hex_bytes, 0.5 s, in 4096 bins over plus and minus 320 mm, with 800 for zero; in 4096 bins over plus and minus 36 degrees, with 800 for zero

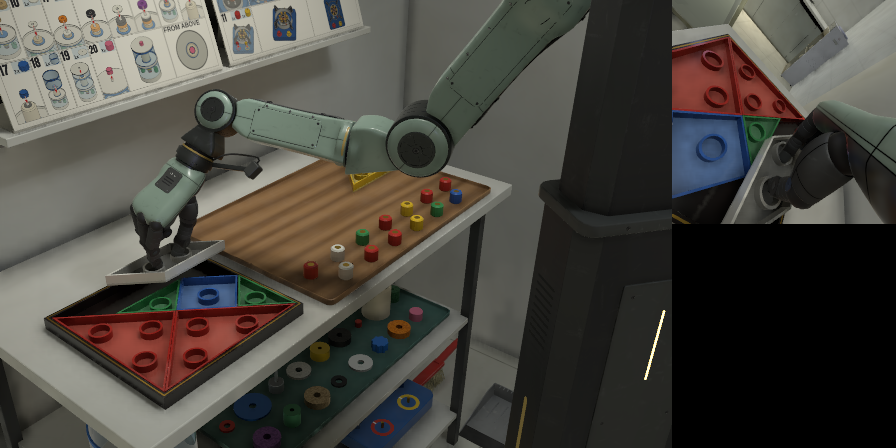R -286 648 1071, -15 98 13, -63 1 -78, 12, tips 20 34 149, 21 76 151, 9 54 76, -13 52 68. Base. Camera 718, 0 48 88, 100 -1 0

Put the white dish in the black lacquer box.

7A8A04871800800800FFF800800800800800800800800800800800800800800800
